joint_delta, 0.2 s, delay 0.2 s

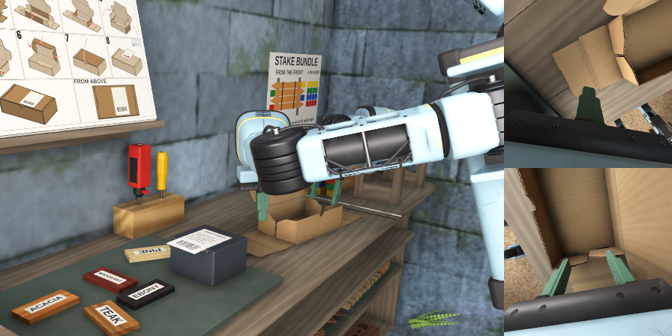R joints 89 36 -79 87 79 -80 -36, 537 -173 72, 1 17 -99, 100 -9 0, 62. L joints 90 29 -76 85 76 -86 12, 541 132 91, 1 -12 -99, -67 -74 8, 0. Torso joints 456. Base. Camera -92 1075 466, 56 -79 -23, -81 -59 6

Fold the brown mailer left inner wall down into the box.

R487507493496495510490498 L453520520402470549720500 T499 B500500500
